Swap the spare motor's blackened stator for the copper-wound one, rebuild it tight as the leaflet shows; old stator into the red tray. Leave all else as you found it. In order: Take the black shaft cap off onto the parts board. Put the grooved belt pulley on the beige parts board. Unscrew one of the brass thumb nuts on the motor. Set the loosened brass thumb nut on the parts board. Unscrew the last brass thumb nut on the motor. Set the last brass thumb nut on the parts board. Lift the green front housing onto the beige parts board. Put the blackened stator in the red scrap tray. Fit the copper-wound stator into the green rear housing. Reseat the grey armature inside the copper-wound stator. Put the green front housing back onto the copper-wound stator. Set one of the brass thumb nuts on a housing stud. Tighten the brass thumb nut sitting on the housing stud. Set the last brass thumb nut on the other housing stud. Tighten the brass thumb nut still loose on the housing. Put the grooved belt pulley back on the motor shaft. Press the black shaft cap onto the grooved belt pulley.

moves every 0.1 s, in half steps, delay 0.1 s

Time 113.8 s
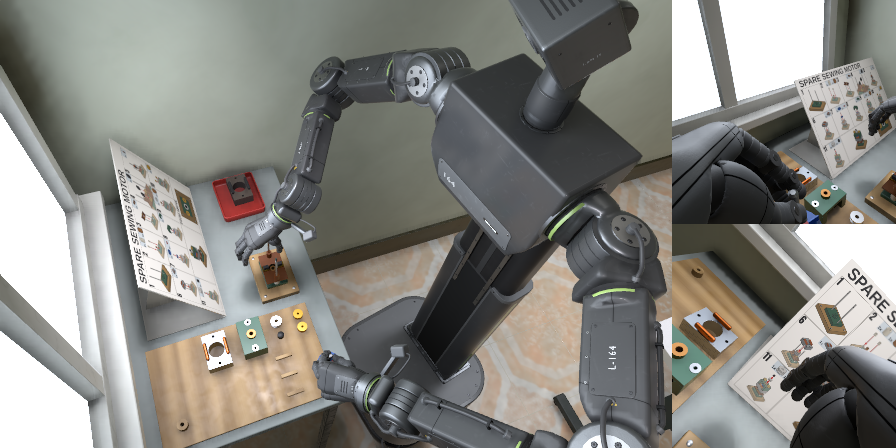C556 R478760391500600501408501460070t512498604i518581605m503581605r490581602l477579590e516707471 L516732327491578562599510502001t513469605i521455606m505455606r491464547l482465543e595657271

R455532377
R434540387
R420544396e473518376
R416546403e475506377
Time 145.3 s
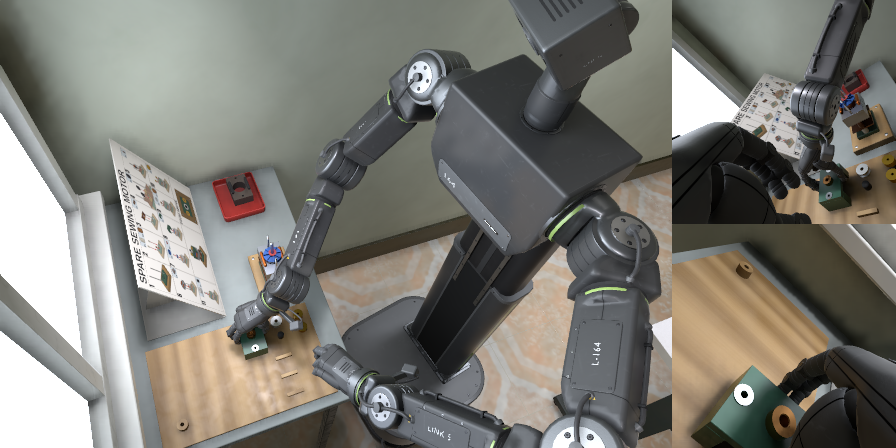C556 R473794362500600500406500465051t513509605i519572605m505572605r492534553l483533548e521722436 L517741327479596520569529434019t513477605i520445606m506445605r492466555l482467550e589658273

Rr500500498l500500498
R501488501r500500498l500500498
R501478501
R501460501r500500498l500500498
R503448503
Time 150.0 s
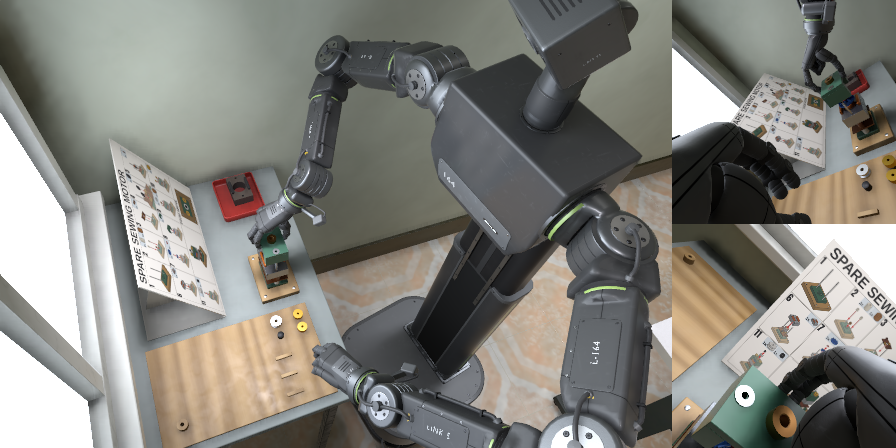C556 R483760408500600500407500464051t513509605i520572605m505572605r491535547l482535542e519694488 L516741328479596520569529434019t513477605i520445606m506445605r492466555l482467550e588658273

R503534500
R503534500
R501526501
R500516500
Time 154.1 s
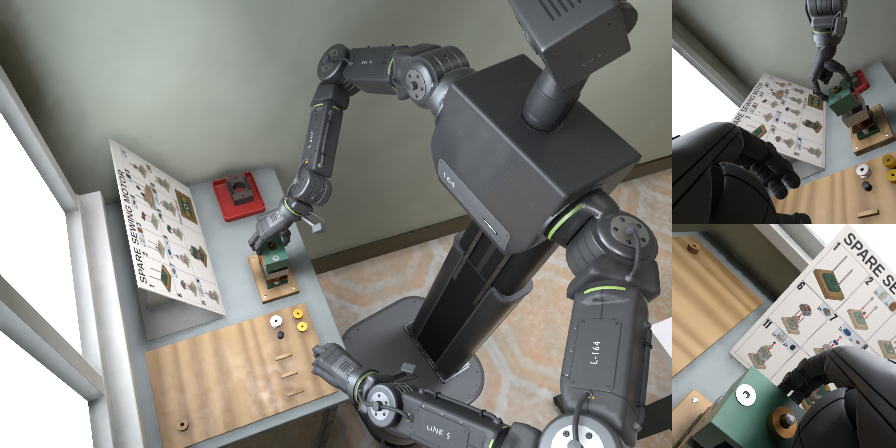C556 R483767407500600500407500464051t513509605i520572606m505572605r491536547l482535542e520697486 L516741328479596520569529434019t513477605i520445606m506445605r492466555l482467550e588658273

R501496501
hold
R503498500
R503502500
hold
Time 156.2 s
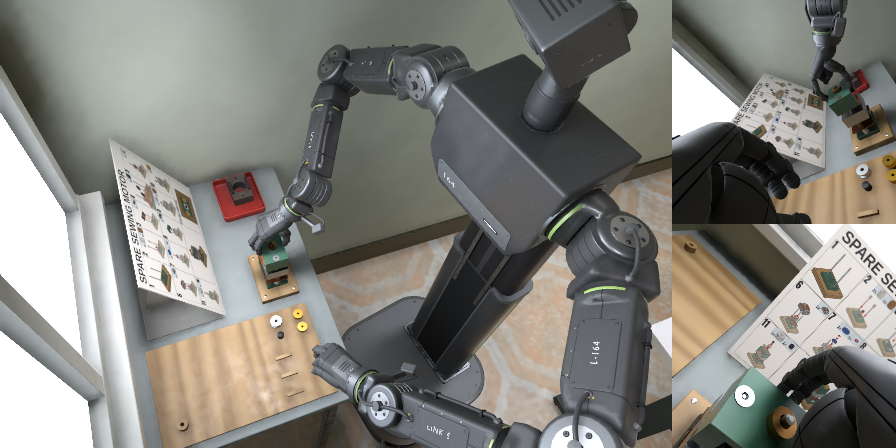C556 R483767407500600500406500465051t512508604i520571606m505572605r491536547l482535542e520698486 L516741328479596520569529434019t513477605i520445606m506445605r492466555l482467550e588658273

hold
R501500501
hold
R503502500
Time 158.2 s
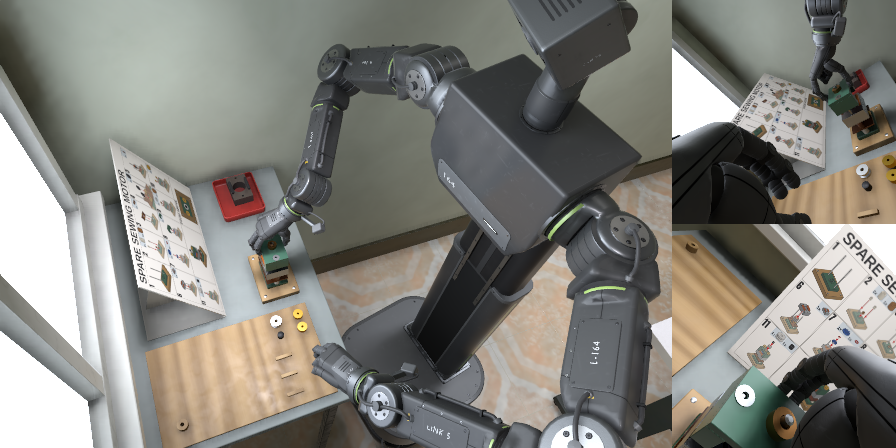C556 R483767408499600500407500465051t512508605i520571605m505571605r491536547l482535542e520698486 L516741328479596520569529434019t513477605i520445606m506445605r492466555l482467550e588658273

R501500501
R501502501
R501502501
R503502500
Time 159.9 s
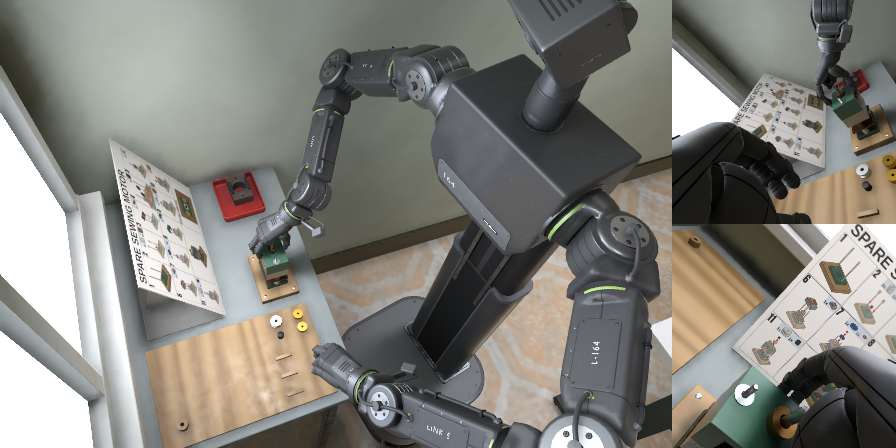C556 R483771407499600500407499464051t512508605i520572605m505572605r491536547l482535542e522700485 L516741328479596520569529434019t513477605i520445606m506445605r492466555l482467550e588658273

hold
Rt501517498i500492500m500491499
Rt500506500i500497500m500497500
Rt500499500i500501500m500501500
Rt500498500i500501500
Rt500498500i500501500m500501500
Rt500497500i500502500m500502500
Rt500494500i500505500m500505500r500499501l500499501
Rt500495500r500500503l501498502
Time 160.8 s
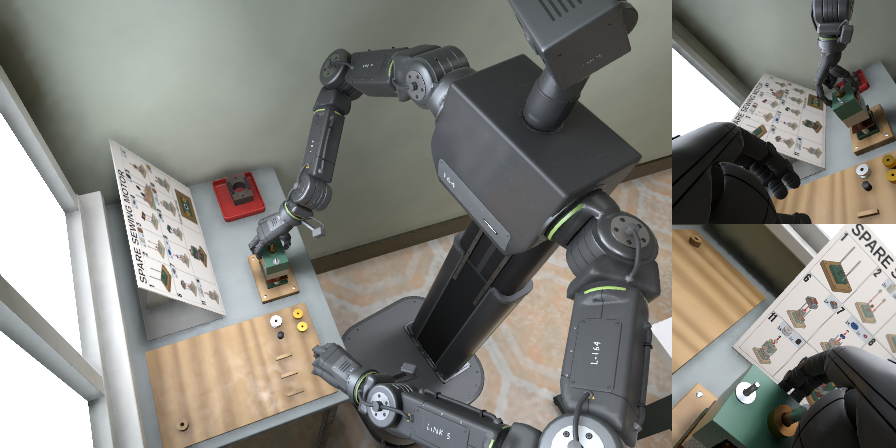C556 R483772408499600500407499464057t512505605i520575605m505575606r491536547l482535542e522700485 L516741328479596520569529434019t513477605i520445606m506445605r492466555l482467550e588658273

Ri500502500m500502500r500498505l500499503
Rr500499503l501498504
Ri500499500r500498503l500499505
Rr500499503
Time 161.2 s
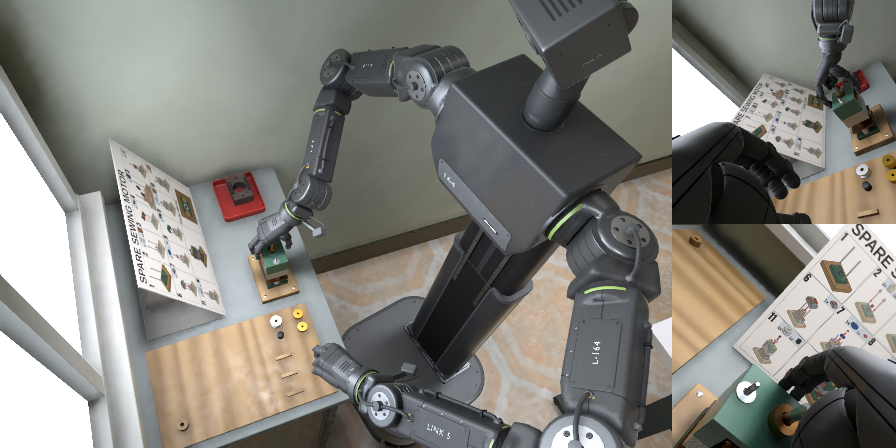C556 R483772408499600500407499464065t512501605i520578605m505578606r491534551l482533546e522700485 L516741328479596520569529434019t513477605i520445606m506445605r492466555l482467550e588658273

hold
Rl501500501
Rr500500502l501500501
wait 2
R501484499
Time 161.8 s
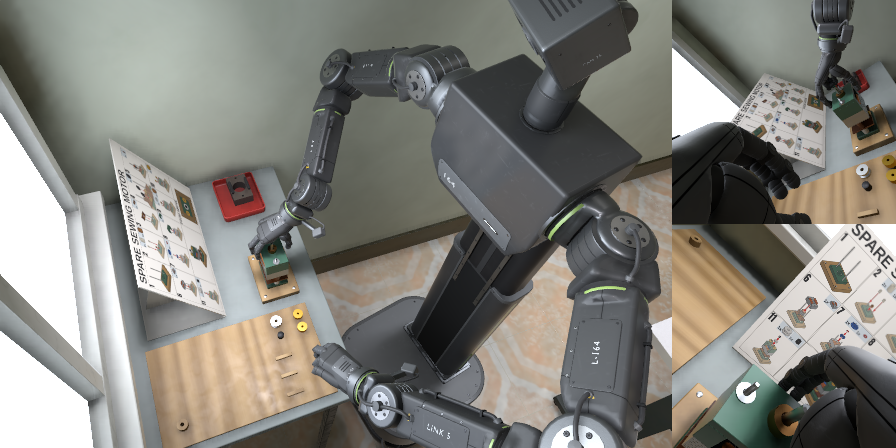C556 R483772408499600500407499464065t512501605i520578605m505578606r491533555l482533550e522700485 L516741328479596520569529434019t513477605i520445606m506445605r492466555l482467550e588658273

R501468499
R500446500
R503432500t500501500i500497500m500498500e479462513
R508430494t500507500i500492500m500492500
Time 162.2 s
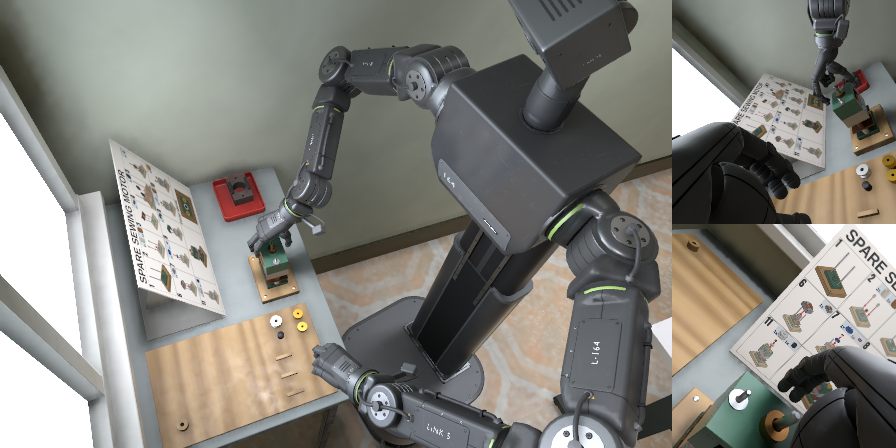C556 R483766407499600500407499464064t512501605i520578605m505578606r491533555l482533550e520696487 L516741328479596520569529434019t513477605i520445606m506445605r492466555l482467550e588658273

R517436483500498500500t500510500i500488500m500488500
R529456464500496500500t500510500i500488500m500488500
R542474446500492500500t500510500i500495500m500495500
R553494426500490500500t500502500i500496500m500495500
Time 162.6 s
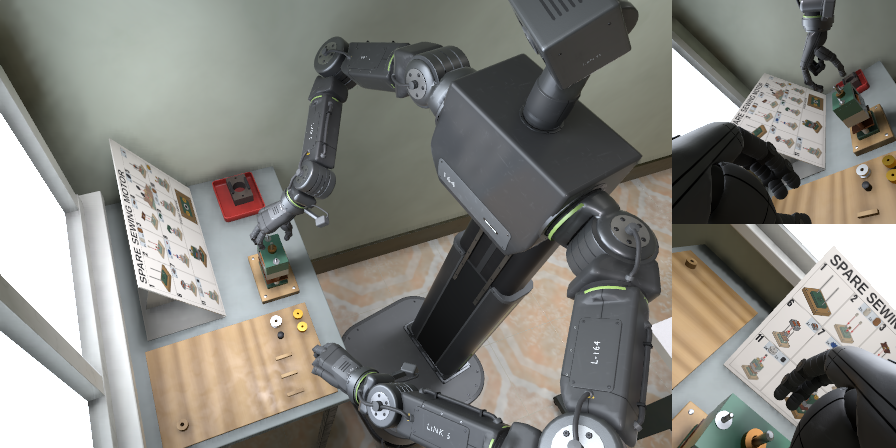C556 R485757404499600500407499463042t512511605i520565605m505566606r491533555l482533550e518696485 L516741328479596520569529434019t513477605i520445606m506445605r492466555l482467550e588658273

R560510416500486500500t500503500
R559534415500486500500t500500499m500498500
R553556423500484500500t501509498i500495499m500496498r500500499l500500499
R540584436500486500500t500502500i500499500m500499500r500501500l500501500e521558442
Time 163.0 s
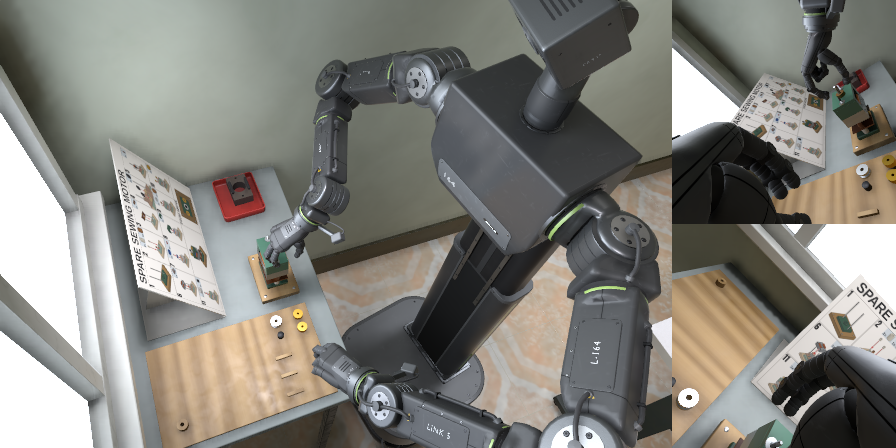C556 R493758392499600500409499458036t512514605i520563605m505563606r491533555l482533550e520705478 L516741328479596520569529434019t513477605i520445606m506445605r492466555l482467550e588658273

R531602449499486499500i500501500m501500500l500501500
R522614460500486500500r500500501l500500501
R517616466500486500500m500501500
R513608476499488501500
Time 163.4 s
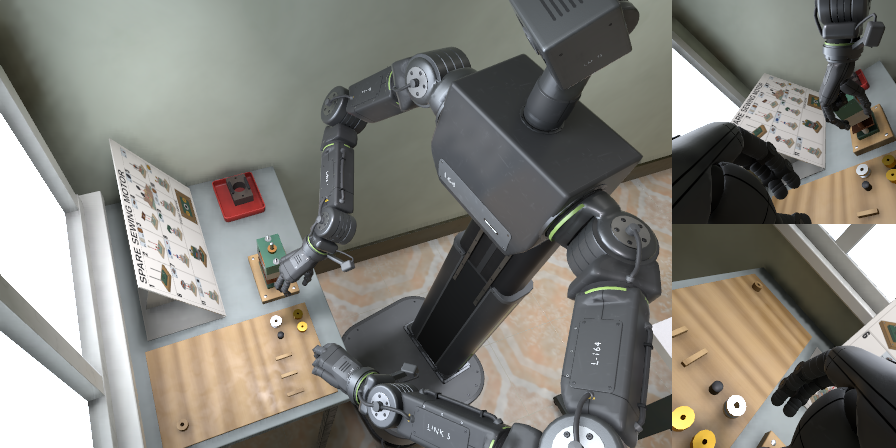C556 R498774383500600500413500450033t513516605i520562605m506562605r492534555l482533550e524714469 L516741328479596520569529434019t513477605i520445606m506445605r492466555l482467550e588658273

R510594484
R507574493
R504556499499498499500
R503534500
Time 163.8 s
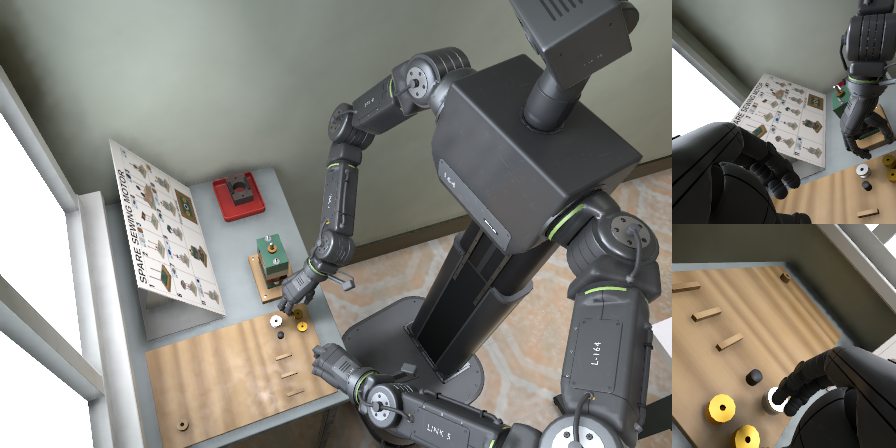C556 R500790379499600500416499446034t512516605i520563605m505563605r492534556l482533551e528720463 L516741328479596520569529434019t513477605i520445606m506445605r492466555l482467550e588658273

R501516501
hold
hold
hold
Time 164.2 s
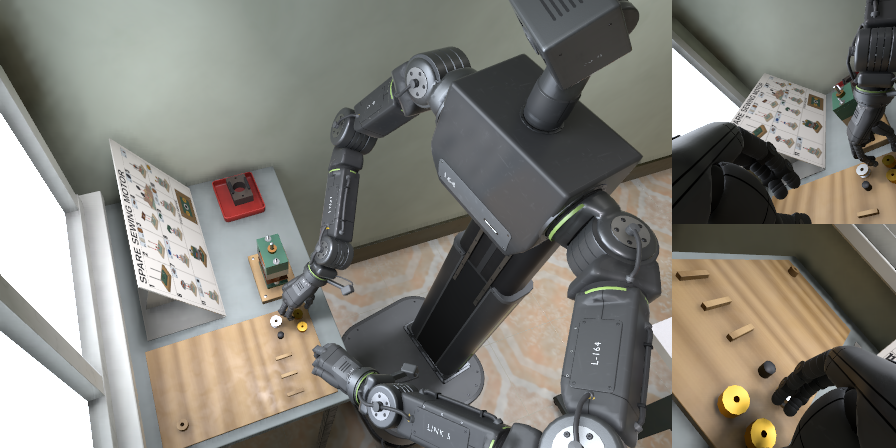C556 R500794379500600500416500446034t512516605i520563605m505563605r492534556l482533551e529721461 L516741328479596520569529434019t513477605i520445606m506445605r492466555l482467550e588658273

hold
hold
R500500503
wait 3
R503510503
R503520503e500504492
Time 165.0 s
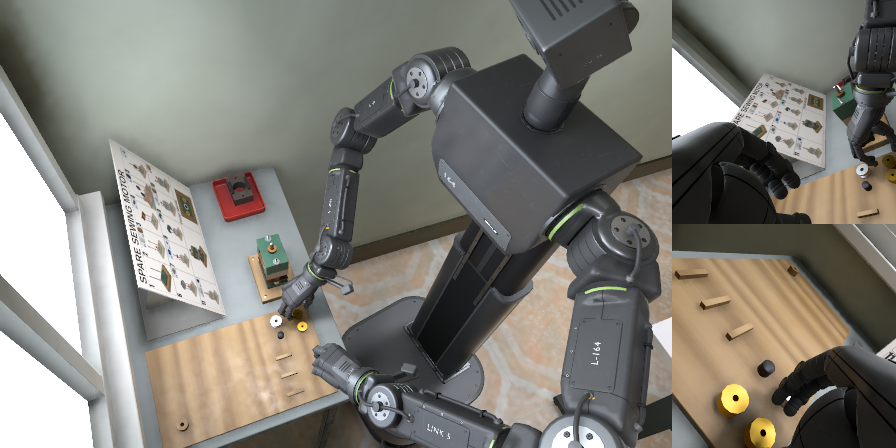C556 R500795379500600500416500446034t512516605i520563605m505563605r492534556l482533551e529721461 L516741328479596520569529434019t513477605i520445606m506445605r492466555l482467550e588658273

R503528503e500506489
R501526501t500504500i500497500m500497500
R501518501t500506500i500492500m500492500
R501510501t500506500i500490500m500495500
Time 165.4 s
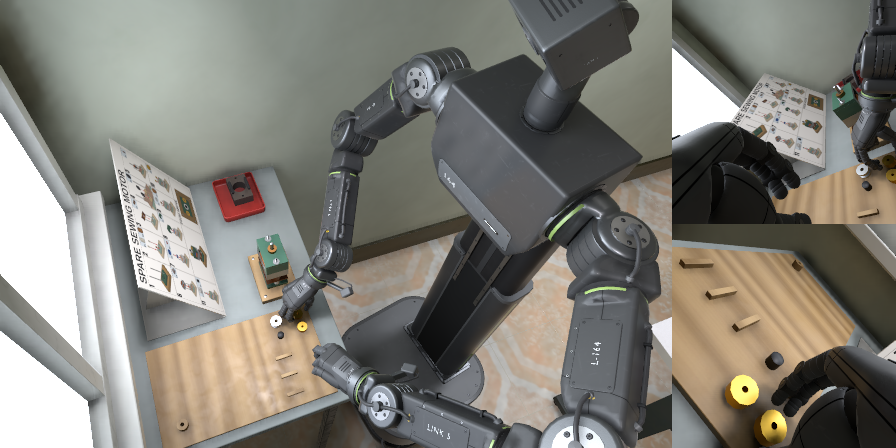C556 R500799379500600500416500446031t513518605i520561605m505561605r492534556l482533551e529721460 L516741328479596520569529434019t513477605i520445606m506445605r492466555l482467550e588658273

R501504501t500505500i500495500m500495500
Rt500505500i500496500m500495500
Rt500502500i500499500m500499500
Rt501506498i499496499m500498499r500500498l500500499
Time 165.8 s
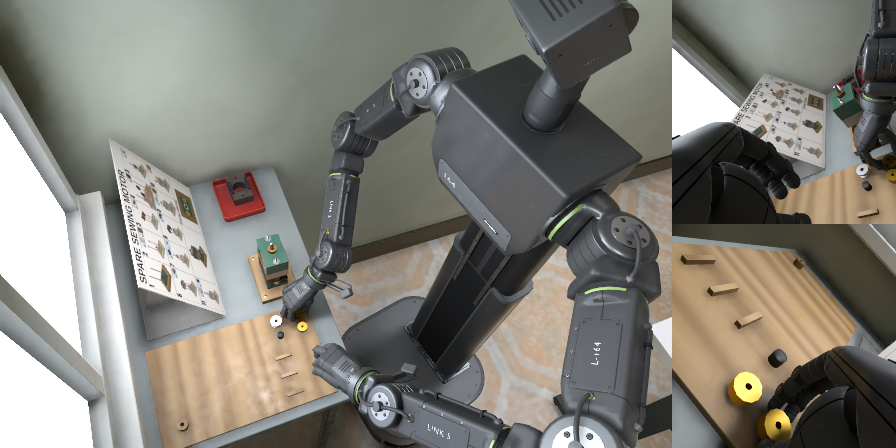C556 R500800379500600500416500446020t512522605i520555606m505555606r492534556l482533551e529722459 L516741328479596520569529434019t513477605i520445606m506445605r492466555l482467550e588658273

Rt501511497i499494498m500497498l501500498
R501498501m500495498r500500497
R501482501t501512497i499493498m500494498l501500498
R501462501r500500498l501500498
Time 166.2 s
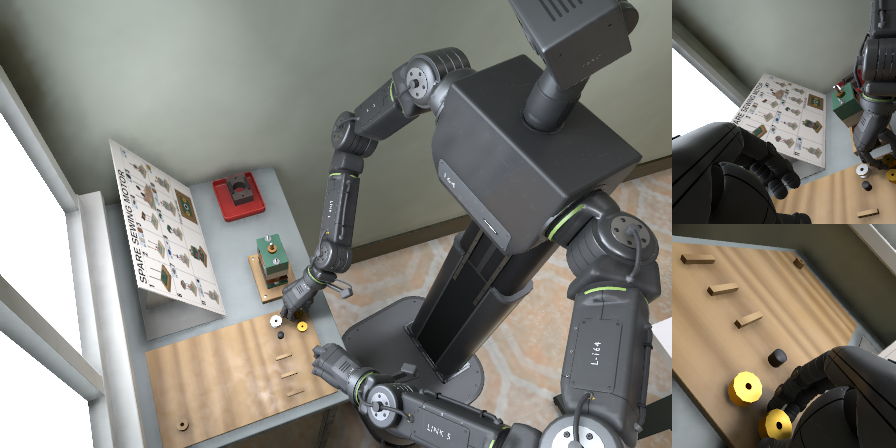C556 R500799379500600500416500446018t512523604i520553605m505554605r492534553l483533548e529722460 L516741328479596520569529434019t513477605i520445606m506445605r492466555l482467550e588658273

R500436506r500500498
R497414511r500500498l500500498
R493390521r500500498l500500498
R490374527t502514496i499493498m500494498r500500498l500500498e461450551
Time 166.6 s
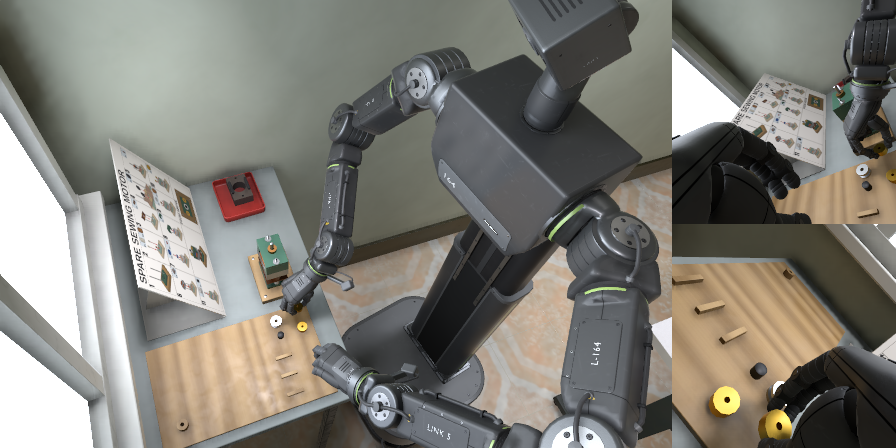C556 R500789380500600500416500446018t512523604i520553605m505554605r492534551l483533546e528719463 L516741328479596520569529434019t513477605i520445606m506445605r492466555l482467550e588658273

R489364534t502516495i499492498m500493497r500500498l500500498e457442556
R485364538r500501498e455436554
R478378551t502516495l500501499e460428558
R467396565r500501499l500501499e464416565
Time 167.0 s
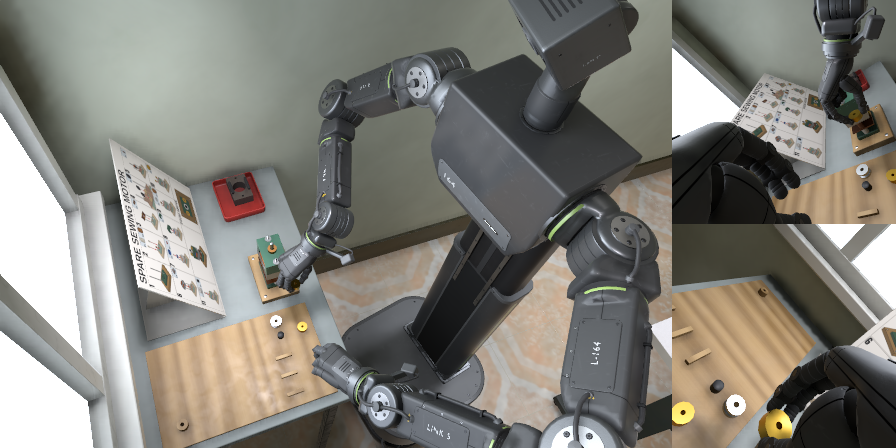C556 R497768386500600499416500446017t512524604i520553605m506554605r492534549l482533544e522711472 L516741328479596520569529434019t513477605i520445606m506445605r492466555l482467550e588658273

R453428585e471402575
R441454600e478390577
R436478608i498491497r500501499l500501499
R437492604
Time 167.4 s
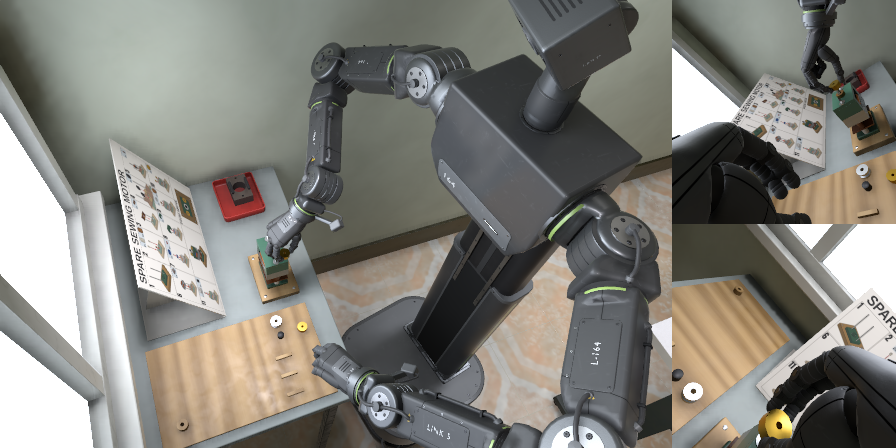C556 R488756402500600500416500446017t513524604i520553605m506554605r492535548l482534543e516691487 L516741328479596520569529434019t513477605i520445606m506445605r492466555l482467550e588658273

R447508588
R458520568
R475532543501500501500
R486536523
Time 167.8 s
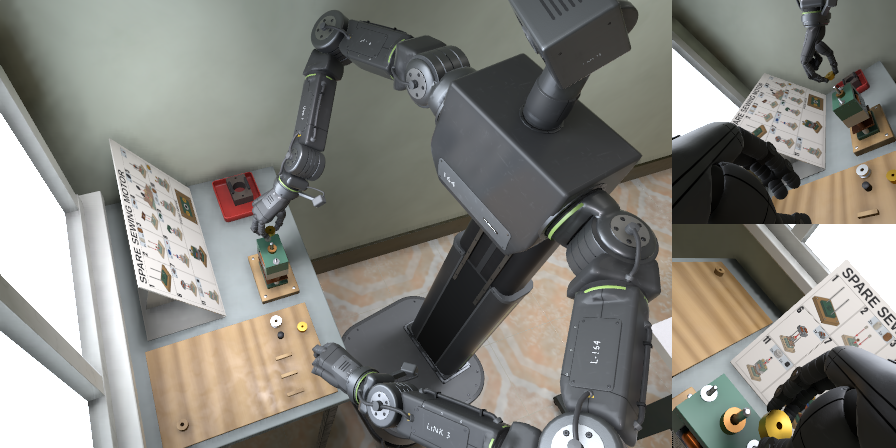C556 R480759414500600500416500445017t512524604i520553605m506554605r492535547l482535543e516680493 L516741328479596520569529434019t513477605i520445606m506445605r492466555l482467550e588658273

R496528510t502513496i499493498m499494498r499501499
Rt502511497i499494498m499495498
hold
hold
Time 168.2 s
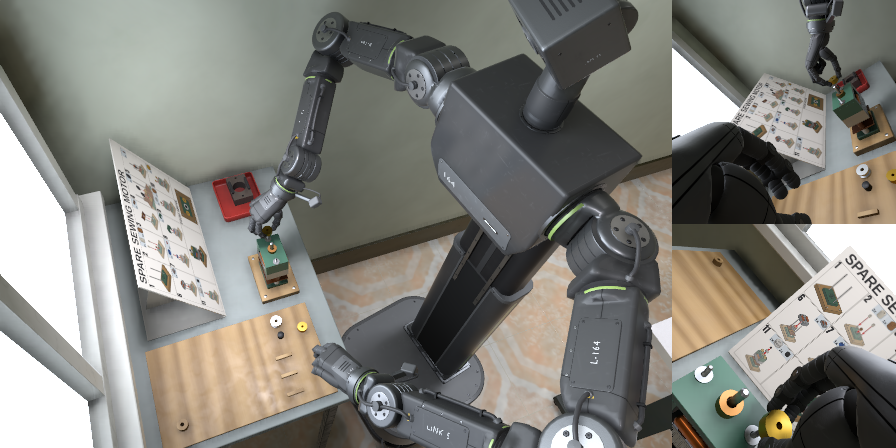C556 R479762416500600500416500445017t513524604i520553605m505554605r491536547l482535543e517682493 L516741328479596520569529434019t513477605i520445606m506445605r492466555l482467550e588658273

Rt501511497
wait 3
R504498499
hold
hold
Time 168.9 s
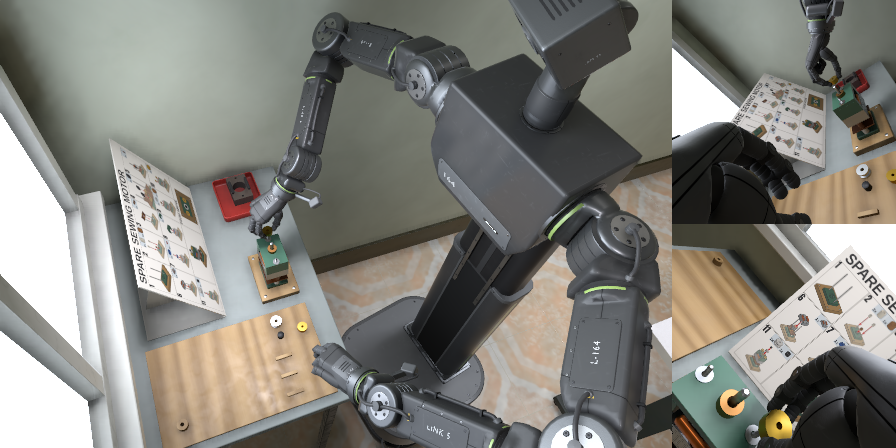C556 R480762415500600500416500446017t513524604i520553605m505554605r491536547l482535543e517682493 L516741328479596520569529434019t513477605i520445606m506445605r492466555l482467550e588658273

hold
R503510500
R501522499
R501528499
R501526499500504500500
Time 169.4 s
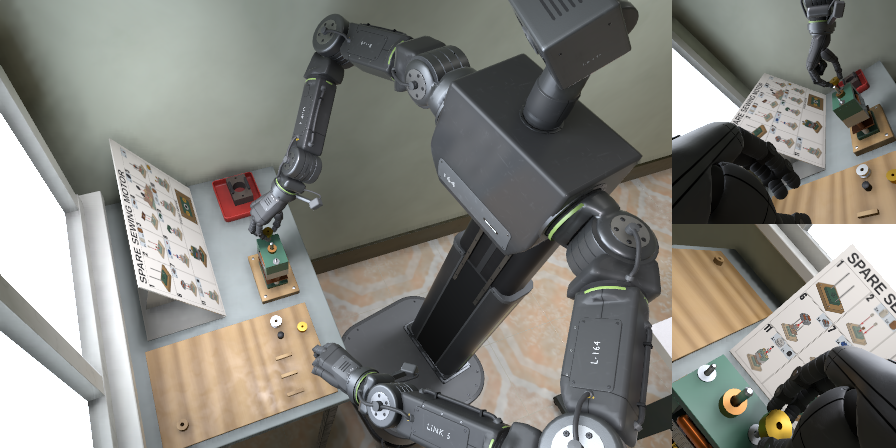C556 R480764415500600500416500446017t513524604i520553605m505554605r491536547l482535543e517685492 L516741328479596520569529434019t513477605i520445606m506445605r492466555l482467550e588658273

R503518500500528500500
R503508500500550500500
R504502501500546500500
R503500503500530500500t501513496i499493498
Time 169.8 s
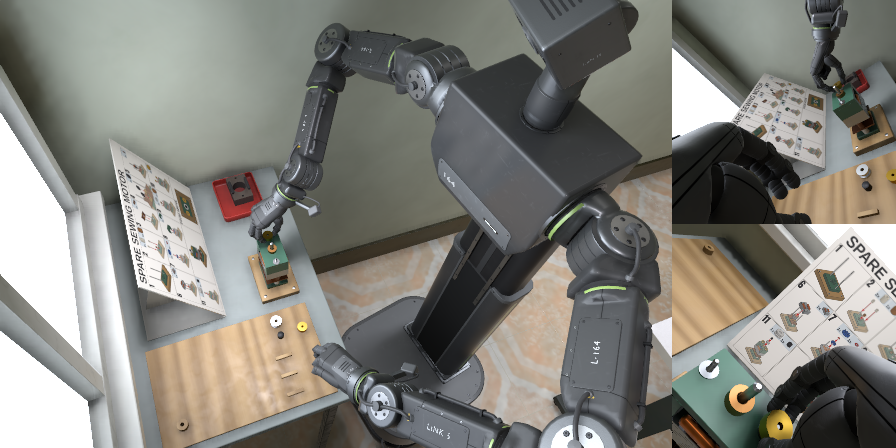C556 R480767415500600500410500456017t512524604i520553605m505554605r491536547l482535543e519689491 L516741328479596520569529434019t513477605i520445606m506445605r492466555l482467550e588658273

R503502503t502514496m500494498
Rt502516495i499492497m500493497
hold
hold
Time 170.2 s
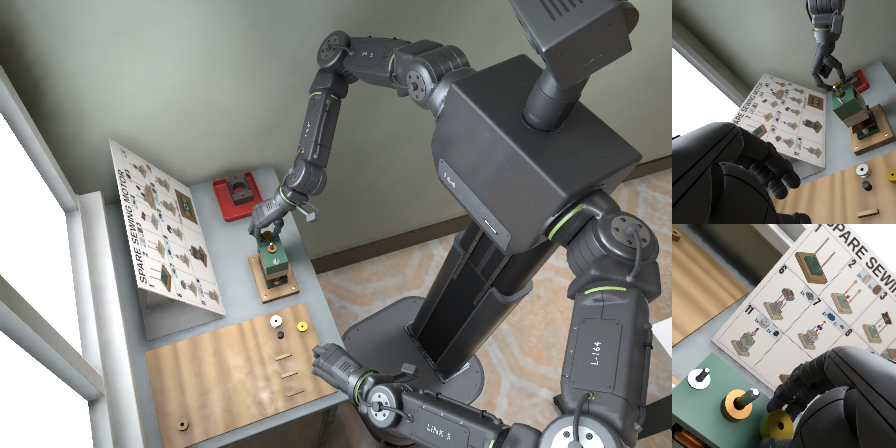C556 R480767415500600500405500468017t512524604i520552605m505554605r491536547l482535543e520692490 L516741328479596520569529434019t513477605i520445606m506445605r492466555l482467550e588658273

Rt501508498i499496499m500496499
Rt500499500i500500501m500500501
Ri500501500m500501500
Rt500498500i500502500m500502500
Rt500498500i500502499m500502499
Rt500497500i500503500m500503500
Rt500495500i499507500m500505500r500499503l500500502
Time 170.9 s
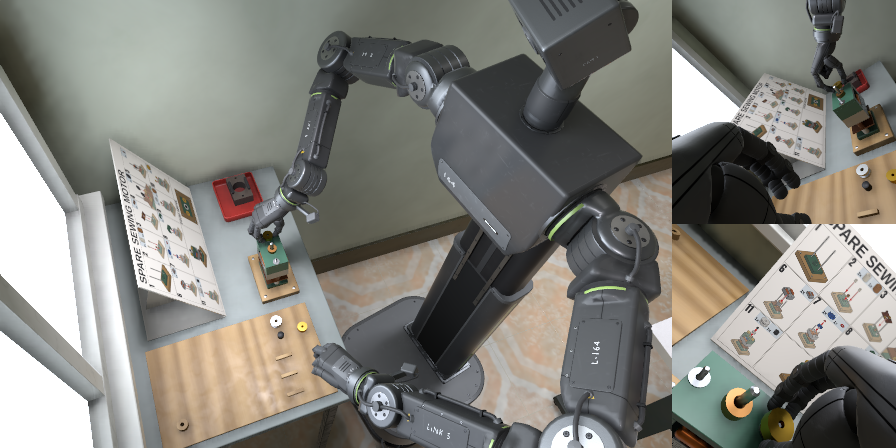C556 R480767415500600500405500468022t511522604i521555605m505557605r491536547l482535543e520692490 L516741328479596520569529434019t513477605i520445606m506445605r492466555l482467550e588658273

Rt501496500l500499503
Rt501497500r500498506l501498505
hold
R497496492r500500503l500500503
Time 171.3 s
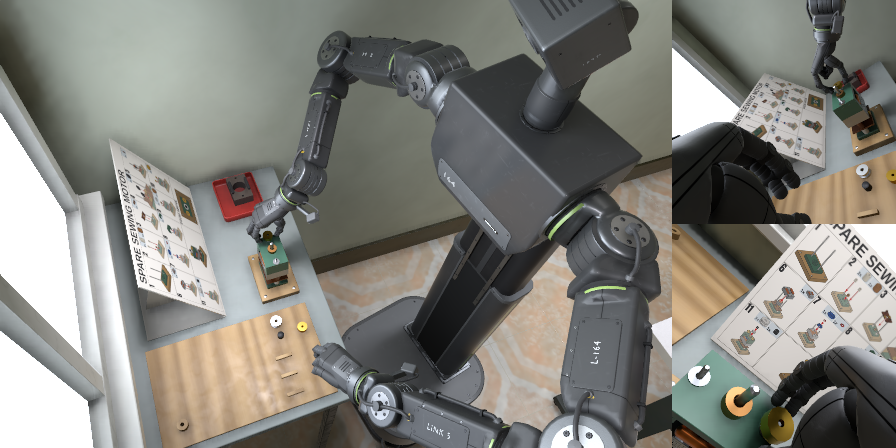C556 R480767415500600500405500468032t512517604i520562605m505562605r491534551l482533547e520692490 L516741328479596520569529434019t513477605i520445606m506445605r492466555l482467550e588658273

R491492477500498500500r500500502l500500501
R478492468500496500500l500500501
R466494466r500500502l501500501
R456496479499496501500
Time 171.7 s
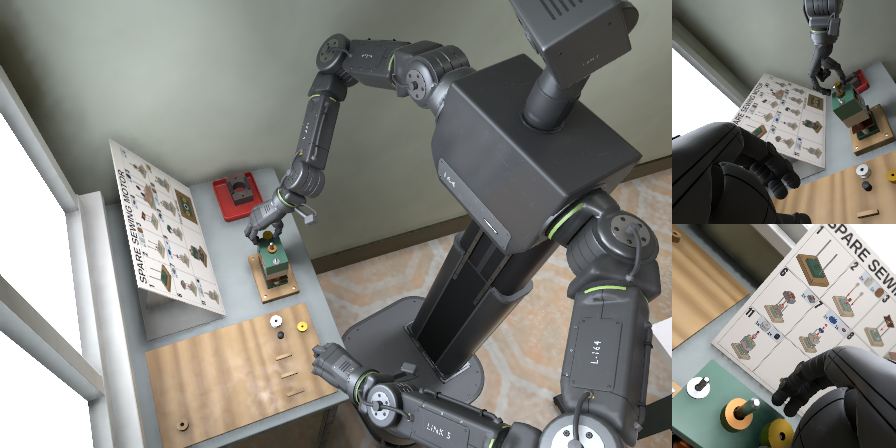C556 R478767413500600500406500467033t512516604i520562605m505562605r491534554l482533549e519693488 L516741328479596520569529434019t513477605i520445606m506445605r492466555l482467550e588658273

R453498496r500500501l500500501
R462498516499496501500t498508500l500500501
R481498534501496501500t495508499
R505500544501496501500t492506499e497464525
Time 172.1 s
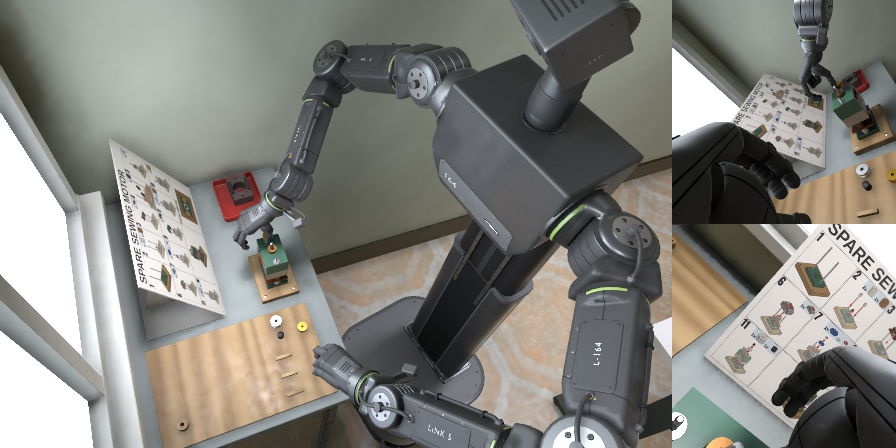C556 R471766410500600500406500465033t519516605i520562605m505562605r491534555l482533550e517694486 L516741327479596520569529434019t513477605i520445606m506445605r492466555l482467550e588658273

R533500541500496500500t492501500
R548500528500496500500t493497501
R555500507500494500500t495492501
R545502485t499488502
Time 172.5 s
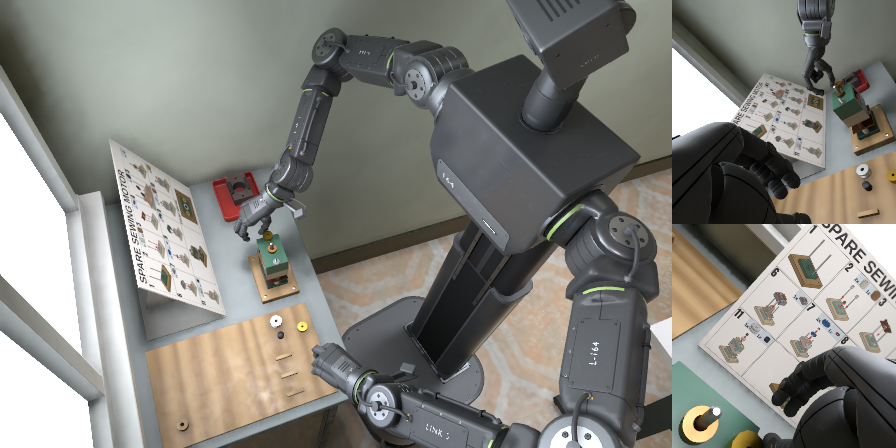C556 R473766416499600500407499463022t510527602i520562605m505562605r491534555l482533550e517689490 L516741328479596520569529434019t513477605i520445606m506445605r492466555l482467550e588658273

R527502467500496500500t502488502
R501500459500496500500t504492501
R473498462500496500500t504497500
R459498476500496500500t503501500
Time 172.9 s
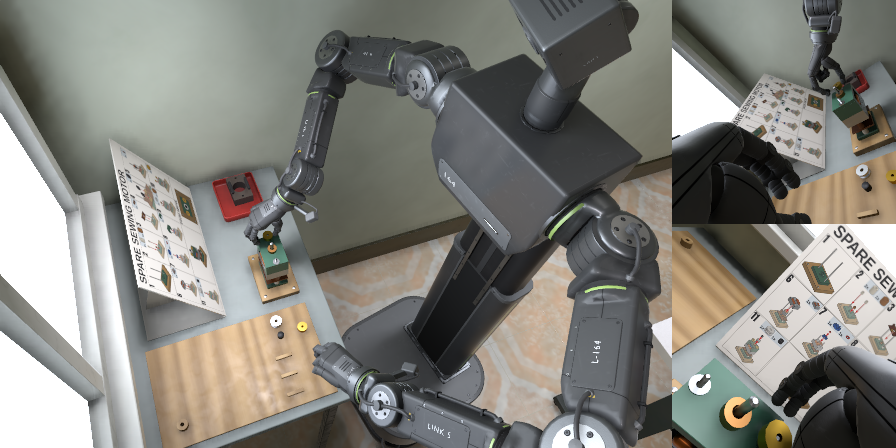C556 R478767413499600500408499461035t509514605i520562605m505562605r491534555l482533550e518692489 L516741328479596520569529434019t513477605i520445606m506445605r492466555l482467550e588658273

R452498495500496500500t503506500
R462498516500496500500t500509499
R481500534t496511499
R505500544499496501500t492508499
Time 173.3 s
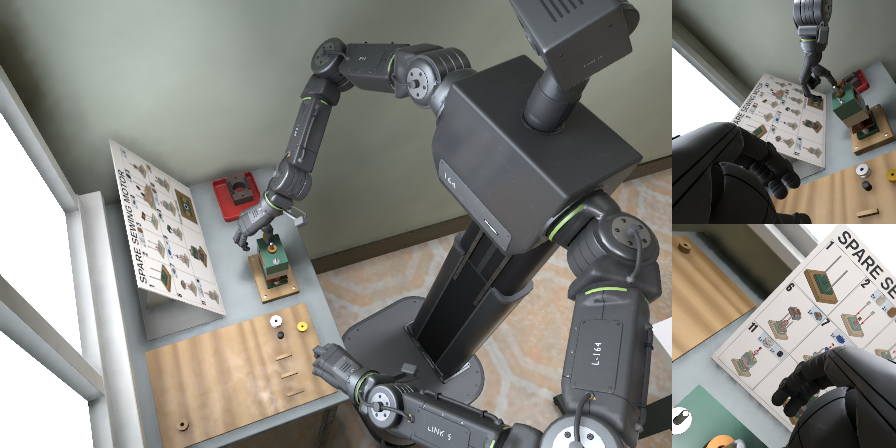C556 R472766409500600500409500459037t520512605i520562605m505562605r491534555l482533550e516693486 L517741327479596520569529434019t513477605i520445606m506445605r492466555l482467550e588658273

R530500544t491503500
R546500531500496500500t492497500 L503498503
R555502512500494500500t494491501
R547502490t498486502
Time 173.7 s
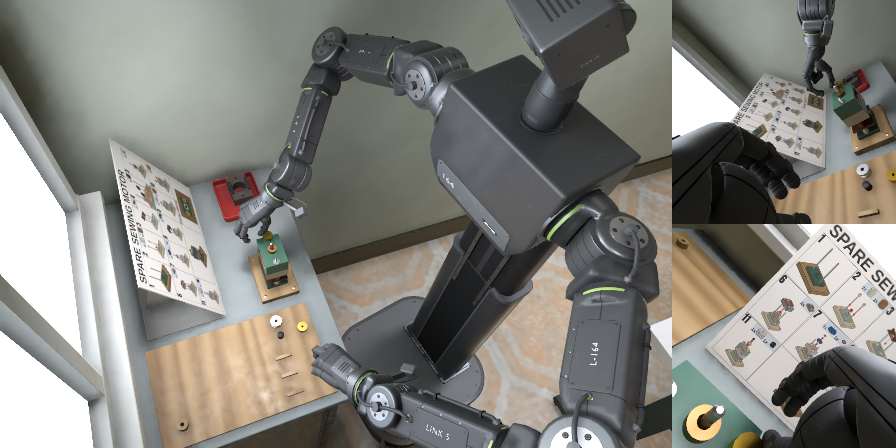C556 R474766416499600500410499457020t509529602i520562605m505562605r491534555l482533550e518688491 L516741328479596520569529434019t513477605i520445606m506445605r492466555l482467550e588658273

R529502470500496500500t502485503
R502500458500496500500t505490502
R477500461t504497501
R459498473500496500500t504501500
